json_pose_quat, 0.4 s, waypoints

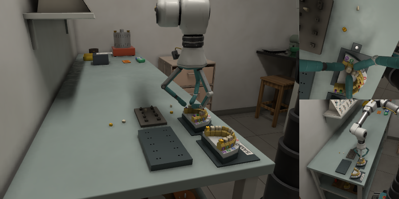R 386 -67 33, -1 0 -100, -99 15 1, 20, tips 0 -17 168, 14 8 168, -14 8 168. Base. Camera 606 518 311, -15 -92 -36, -99 16 -1
{"arm": {"position": [0.386, -0.067, 0.033], "rotation": [0.004, 0.653, -0.758, -0.005], "gripper": 0.020, "thumb": [0.000, -0.017, 0.168], "index": [0.014, 0.008, 0.168], "middle": [-0.014, 0.008, 0.168]}, "base": [0.000, 0.000, 0.000]}

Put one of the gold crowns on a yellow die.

{"arm": {"position": [0.392, -0.077, 0.051], "rotation": [0.000, 0.714, -0.700, -0.004]}}
